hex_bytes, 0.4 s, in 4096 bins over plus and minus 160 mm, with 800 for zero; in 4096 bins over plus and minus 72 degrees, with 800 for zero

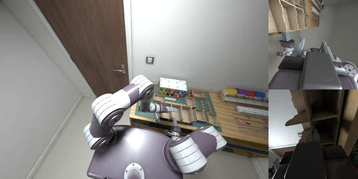R 393 880 282, 20 0 98, 0 100 0, 5. L 286 646 273, 95 31 0, 30 -92 -25, 60. Base. Camera 965, 0 81 59, 100 0 0

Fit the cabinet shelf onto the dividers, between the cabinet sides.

8017FA816800800800FFB7F48067FE8008008005DD800800800
